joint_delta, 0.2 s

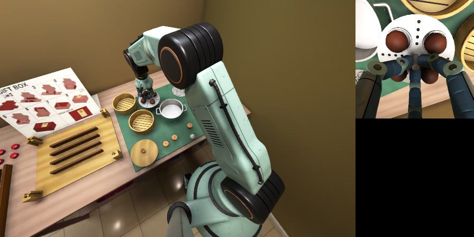R joints -30 43 77 -2 57 -17, 524 299 145, 0 0 -100, 67 74 1, 8, tips 0 -10 147, 11 7 147, -11 7 147. Torso joints 321. Base. Camera 33 200 705, 48 -8 -87, -16 -99 0

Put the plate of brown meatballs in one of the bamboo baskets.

R458471564496474550492t500510495i486492492m513493493 B500500500
